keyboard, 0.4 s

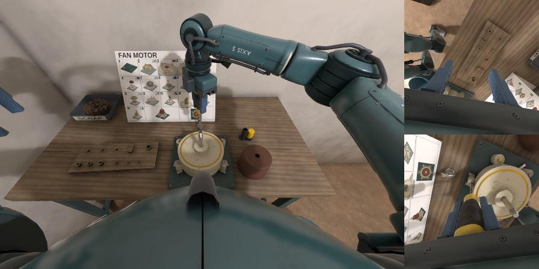R -8 306 380, 2 100 0, 57 -1 -82, 29. L -389 195 206, 0 100 1, -33 -1 94, 62. Base. Head 0 50. Camera 493, 0 77 64, 100 0 0

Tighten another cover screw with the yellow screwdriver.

R> w2 e49 x28
